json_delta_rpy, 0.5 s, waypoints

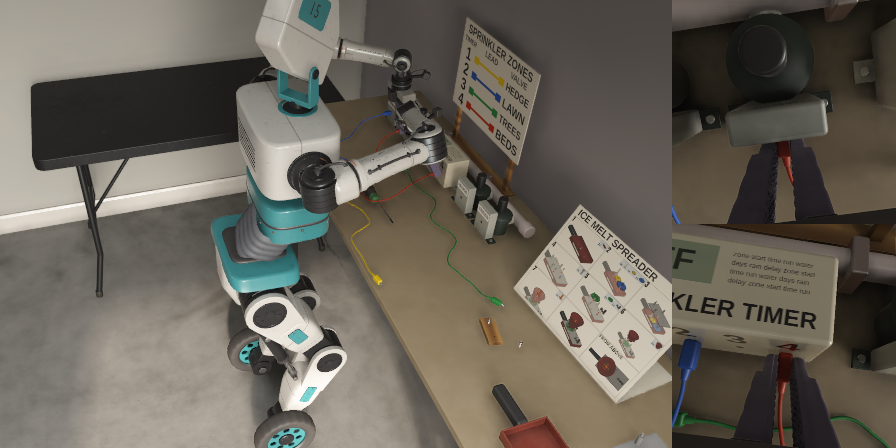R 559 88 873, 47 0 -88, 0 -100 0, 13. L 561 361 870, 10 0 -100, 0 -100 0, 13. Base. Camera -384 -1436 2070, 29 72 -63, 94 -34 4

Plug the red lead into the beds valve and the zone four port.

{"right": {"position": {"x": 0.0, "y": 0.0, "z": 0.9}, "rotation": {"roll": -0.2, "pitch": 0.4, "yaw": 0.0}, "grip": 0.27}, "left": {"position": {"x": 0.3, "y": -0.9, "z": 0.4}, "rotation": {"roll": -0.1, "pitch": 0.1, "yaw": 0.0}, "grip": 0.23}}
